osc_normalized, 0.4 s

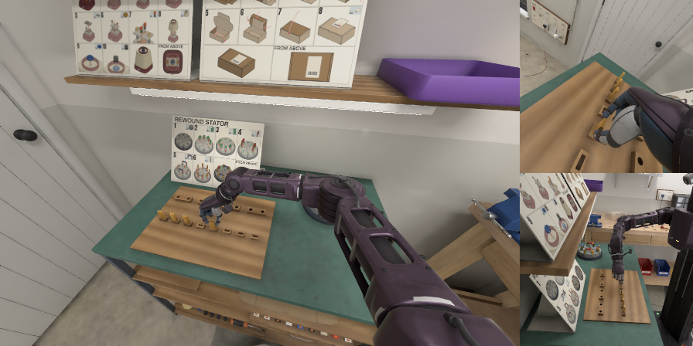R 502 105 918, -17 6 -98, 34 94 0, 13, tips 13 22 104, 13 57 105, 5 36 62, -8 33 55, -18 33 50. Base. Head -7 39. Camera 136 -12 1417, 77 -10 -63, -13 -99 0

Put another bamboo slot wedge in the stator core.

[0.000, 0.000, 0.000, 0.000, 0.000, 0.000, 0.87, 0.001, 0.031, 0.000, 0.001, -0.030, 0.000, 0.000, 0.000, 0.000, 0.000, 0.000, 0.000, 0.000, 0.000, 0.000, 0.000, 0.000, 0.000, 0.000, 0.000]
